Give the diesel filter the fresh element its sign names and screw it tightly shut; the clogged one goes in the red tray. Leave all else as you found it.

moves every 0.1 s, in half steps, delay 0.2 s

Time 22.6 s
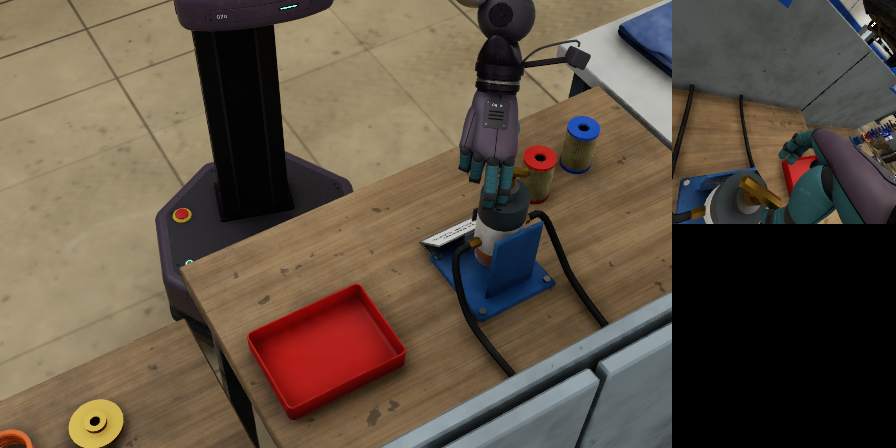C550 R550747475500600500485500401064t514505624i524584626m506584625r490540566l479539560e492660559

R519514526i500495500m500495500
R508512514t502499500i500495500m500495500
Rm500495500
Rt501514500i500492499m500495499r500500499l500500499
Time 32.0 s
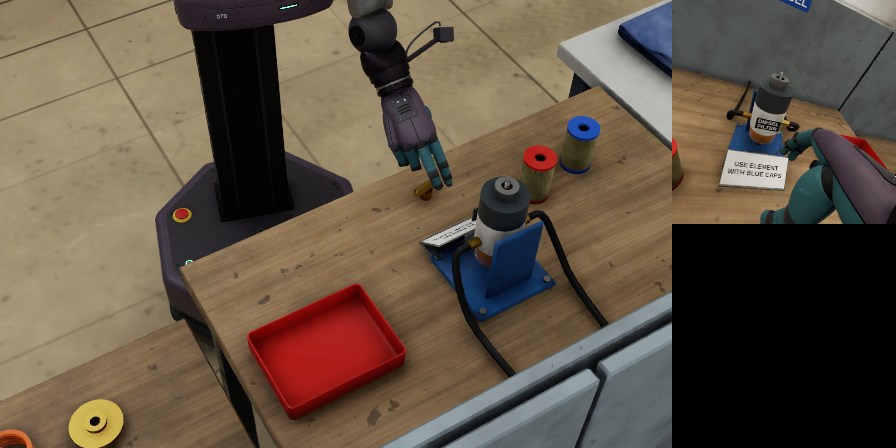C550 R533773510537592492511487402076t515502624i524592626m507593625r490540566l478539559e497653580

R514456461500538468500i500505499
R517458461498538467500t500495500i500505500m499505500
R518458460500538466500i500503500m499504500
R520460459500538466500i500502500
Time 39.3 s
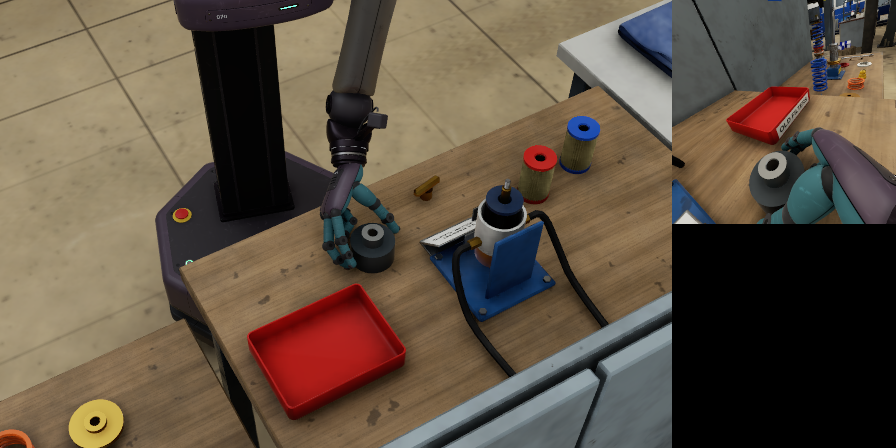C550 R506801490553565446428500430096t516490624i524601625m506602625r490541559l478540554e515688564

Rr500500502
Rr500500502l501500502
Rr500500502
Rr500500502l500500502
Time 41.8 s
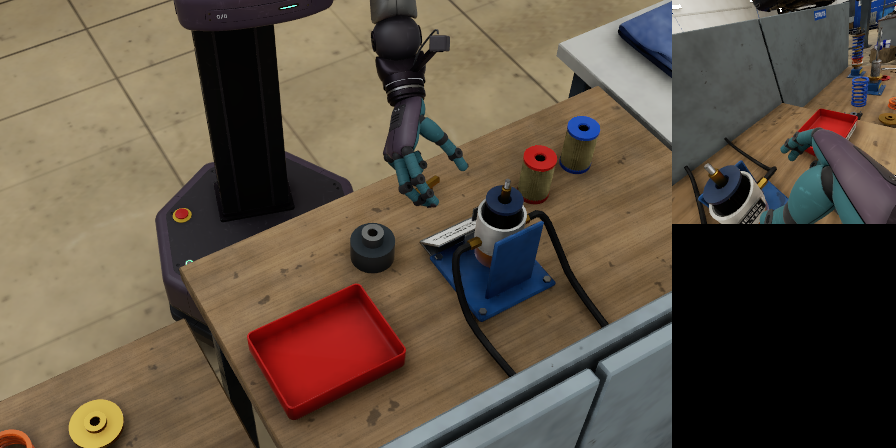C550 R538760489564563456444500417074t515503625i524593626m506591625r490540565l479539559e507660587

R561532469t501511500i500494500m500493499r500500498l500500498e548564498
R545534473t500503500i500499500m500498499r500500501l500499500e539556492
R529526482t500497500i500499500m500503500r500500501l500500501e528542495
Re517526496
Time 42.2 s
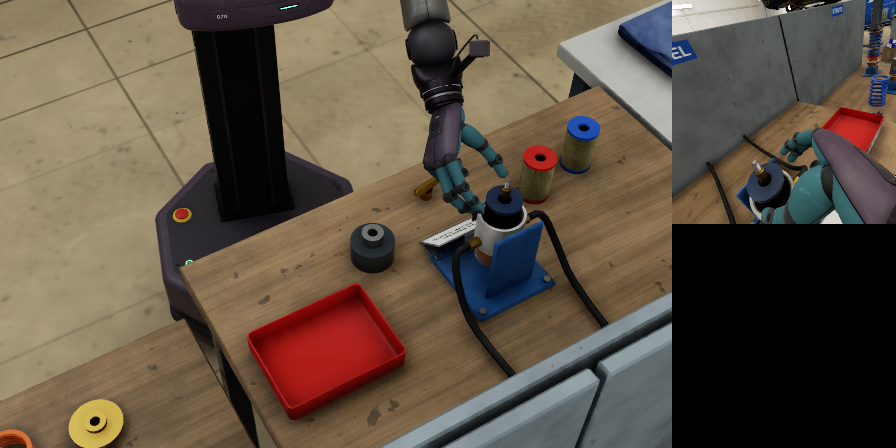C550 R550761484565563458446500416066t515508625i524590626m506587625r490540565l479539559e512666587

hold
hold
Rt500510500i500490500m500488500
hold
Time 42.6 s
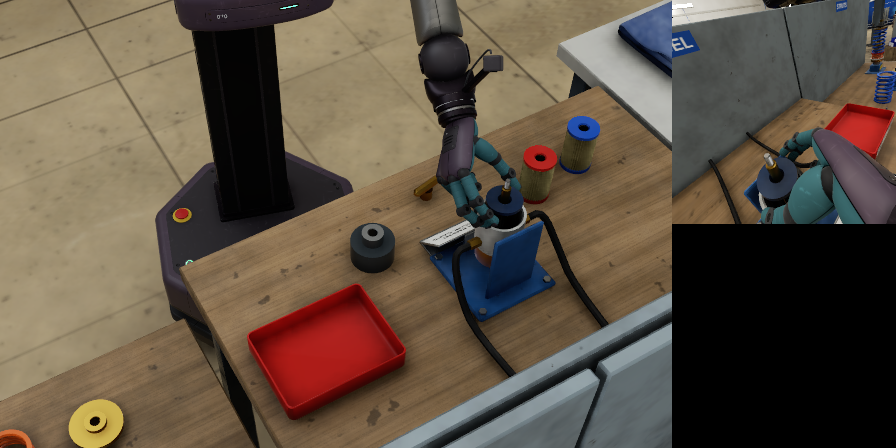C550 R554765482566563458446500416069t515505625i524589626m506589625r490540566l479539560e515671586

Rt500510500i500490500m500488500
Rt500507500
Rt500498500i500499500m500499500
Rt500508499i500495499m500495499r500500498l500500499
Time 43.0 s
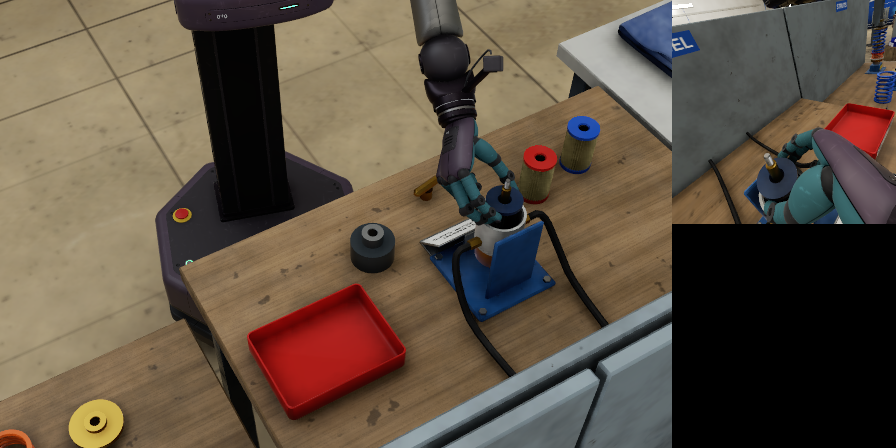C550 R554765482566563458446500416051t515514625i524580626m506579625r490540566l479539560e515672586

Rt501518496i499491498m499491497r500500497l500500497
Rt502526495i499487498m499487497
Rt502524495m499488497r500500497l501500497
R497498502t502526494i499485497m500485496r500500497l501501498
Rl501501498
Rr500500497l500500498
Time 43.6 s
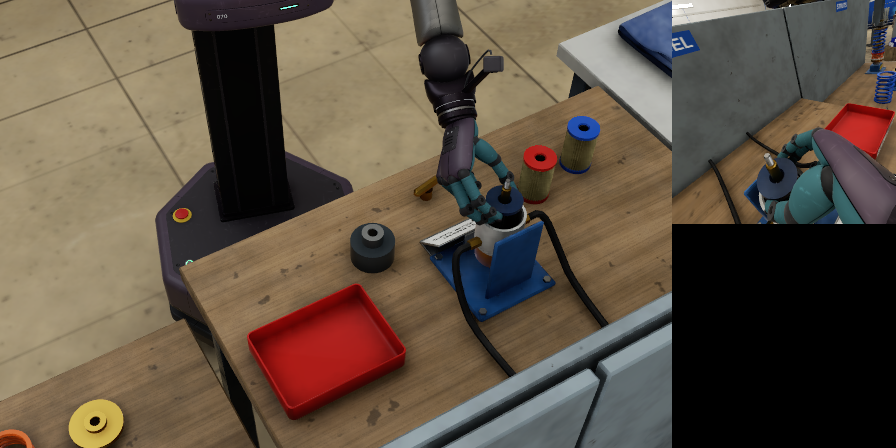C550 R554765481566563458446500416048t515515624i524578625m506578625r490540563l479539557e515672586

Ri499486498l500500498
hold
R498496504r500501497l500501498
R497484502
R497470502
R497450502r500501499l500501498
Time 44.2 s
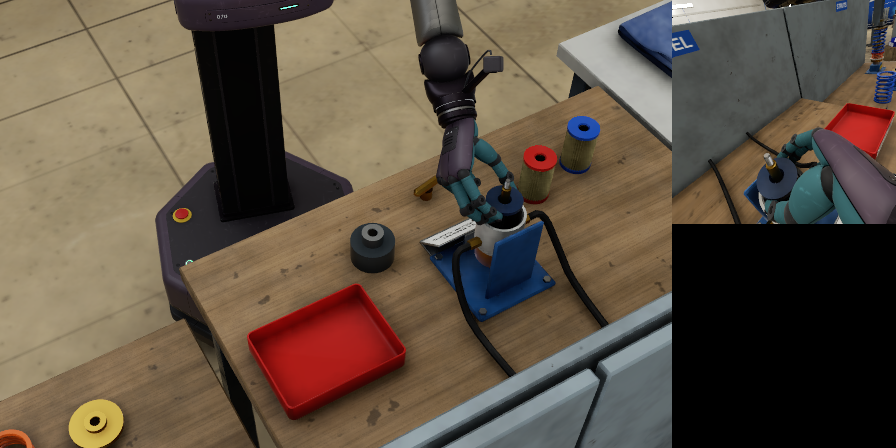C550 R554765481565563458446500416047t515515624i524578625m507577625r490540559l479540553e515672586

R497430502
R497406502t506526495r499501499
R496390501e499484572
R494372502
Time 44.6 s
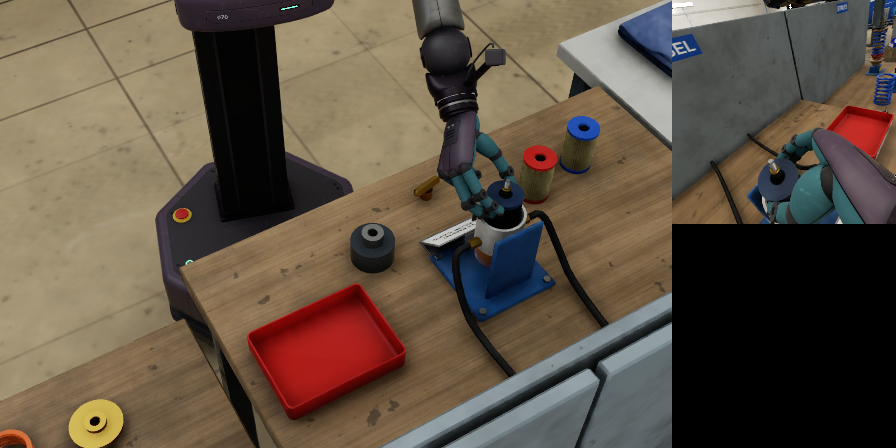C550 R555760482565563458446500416047t512515624i524577625m506578625r490542557l478542551e514669589

R494364502t508526495r500501499e528534605
R495360503e528542598
R489362498t509526495i498488498m499487496e517530569
R462386485497506500500e507514534
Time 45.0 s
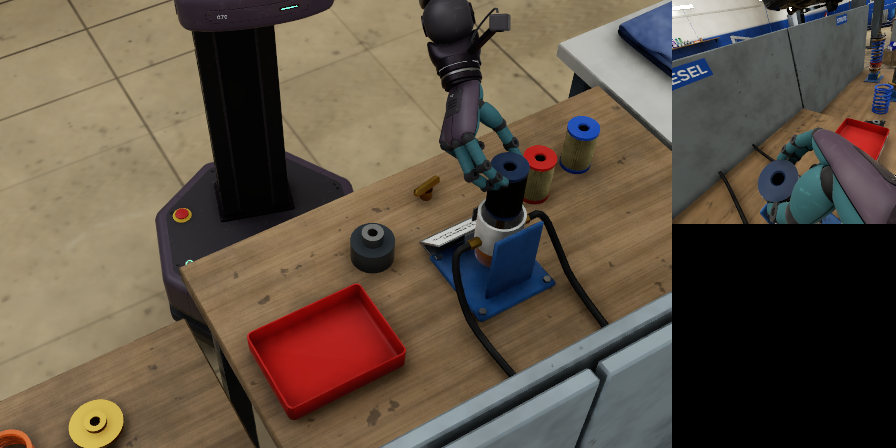C550 R554744482565563458446500416047t511515624i524576625m506577625r490542556l478542551e516669602

R435422467500510500500t509525495e499500498
R414490451501516502500t503528494i499487498e498496467
R403534439502518503500e499496444
R398566440502520503500t499528494
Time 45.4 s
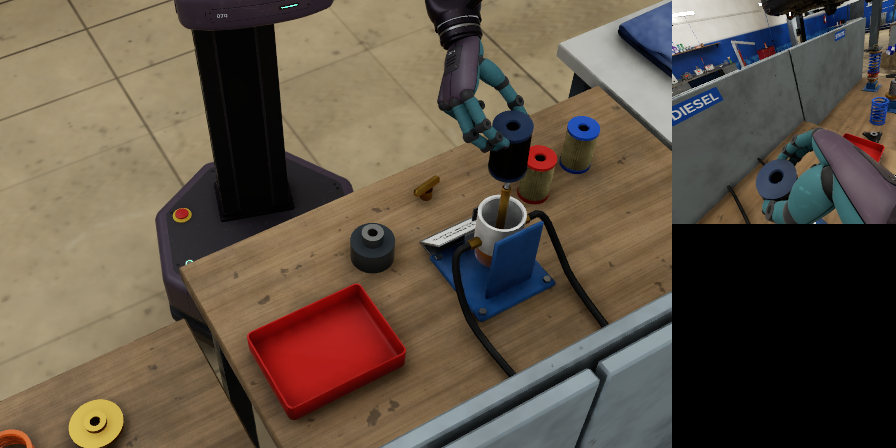C550 R551725480565563457445500417047t518514625i523577625m505575625r490543556l478542550e517671611

R398576442501520502500
R399582444501522502500
R400584446501520502500
R400586446502520503500
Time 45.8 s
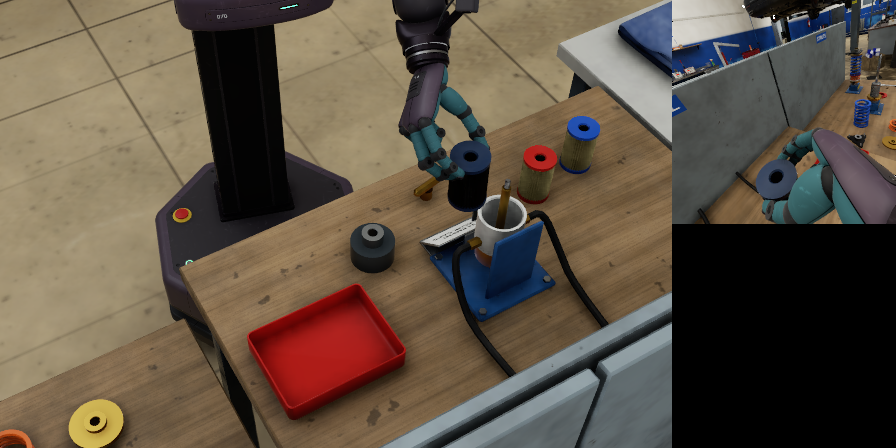C550 R536732470559564451436500423047t517514625i523577626m505575625r490543556l478542550e516670600

R400584446504520502500t500528494m501488497
R400584446504520502500
R403584446502520503500
R402586445501520502500
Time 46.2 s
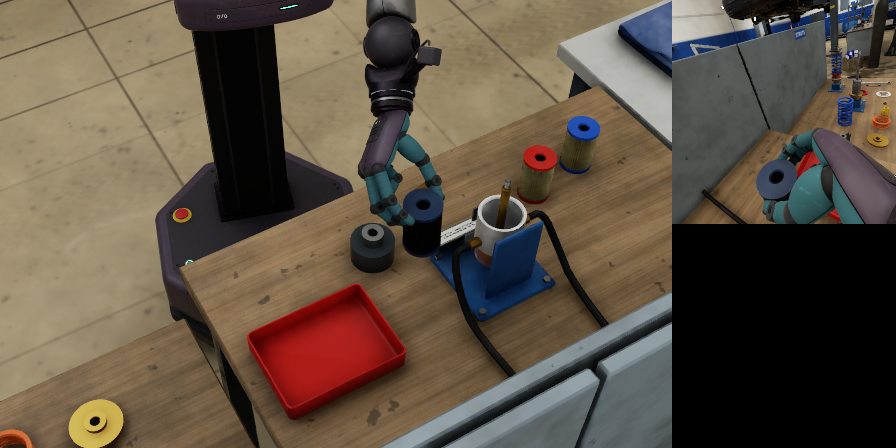C550 R520746460552565446428500431047t517514625i523577626m506575625r490543556l478542550e510665583

R402584445501520502500
R401584443503520500500
R403584446502520503500
R415590453502518503500
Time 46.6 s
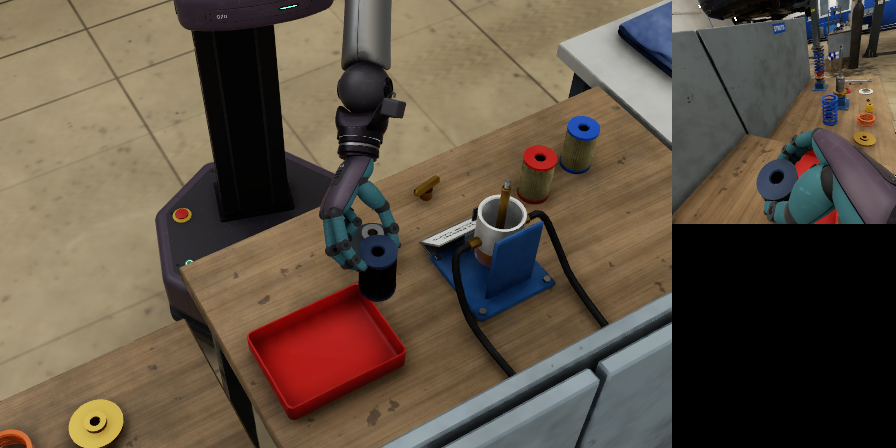C550 R504760451545567441421500439047t515514624i523577626m507576625r490543556l478542550e505669566

R430594464501514502500
R454582476e496566449
R473562490500506500500e497550465
R489536498e503532483
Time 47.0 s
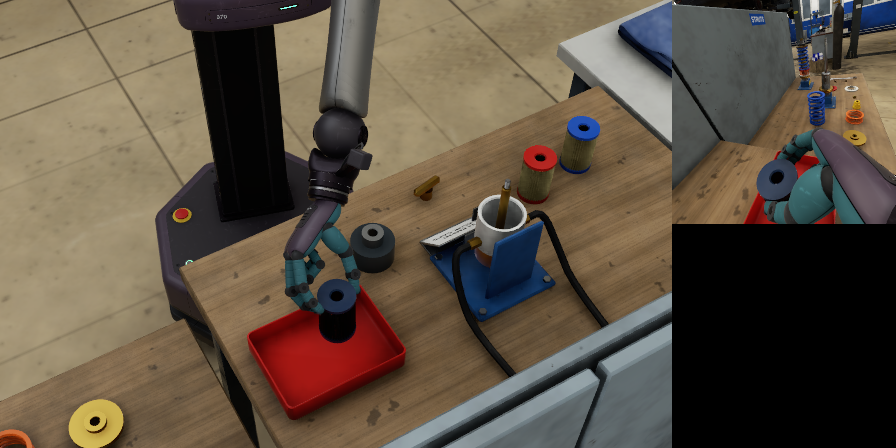C550 R491774443538568438415500447047t515514624i523577626m507576625r490543556l478542550e504680554

Re503516493
R497504502500500500500
hold
hold
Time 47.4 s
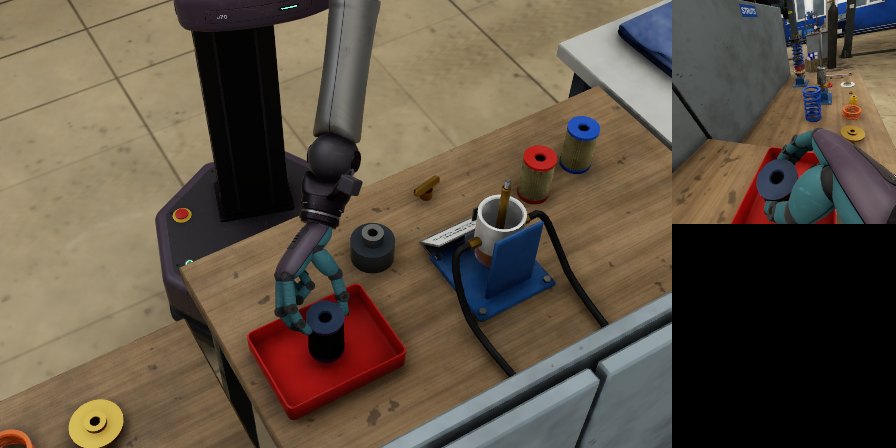C550 R487783441537568437414499449047t515514624i523577626m507576625r490543556l478542550e503686549

hold
R497506502497500500500
R497514502494500499500
R497522502492500499500t500528494
